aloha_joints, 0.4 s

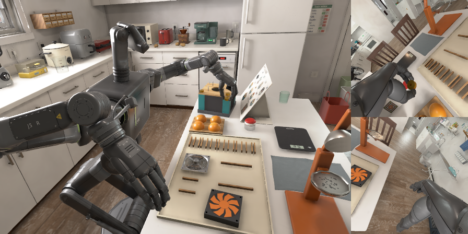R joints 71 126 -37 131 101 -73 37, 276 -456 1067, 0 0 -100, 94 -35 0, 96, tips 15 -12 123, 21 106 124, 4 106 125, -13 107 122, -28 104 102. L joints 85 71 -58 119 77 -78 31, 469 285 985, 1 1 -100, -96 27 -1, 20, tips 15 -29 124, 24 -65 125, 7 -64 125, -10 -43 56, -22 -42 51. Torso joints 217. Base. Camera 444 -799 1452, -21 86 -47, 98 20 -6
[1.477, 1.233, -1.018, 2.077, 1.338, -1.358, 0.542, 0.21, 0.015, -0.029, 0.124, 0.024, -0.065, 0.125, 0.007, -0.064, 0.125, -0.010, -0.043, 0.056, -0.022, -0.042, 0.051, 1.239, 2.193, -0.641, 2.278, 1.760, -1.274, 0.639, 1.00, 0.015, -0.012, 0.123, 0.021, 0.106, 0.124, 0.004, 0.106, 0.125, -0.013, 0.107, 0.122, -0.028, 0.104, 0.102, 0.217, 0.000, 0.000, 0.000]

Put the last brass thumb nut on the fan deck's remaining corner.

[1.491, 1.351, -0.982, 2.095, 1.309, -1.436, 0.683, 0.06, 0.016, -0.043, 0.120, 0.023, -0.057, 0.124, 0.006, -0.057, 0.122, -0.010, -0.043, 0.056, -0.021, -0.042, 0.051, 1.238, 2.192, -0.642, 2.278, 1.760, -1.274, 0.639, 1.00, 0.015, -0.012, 0.123, 0.021, 0.106, 0.124, 0.004, 0.106, 0.125, -0.013, 0.107, 0.122, -0.028, 0.104, 0.102, 0.217, 0.000, 0.000, 0.000]
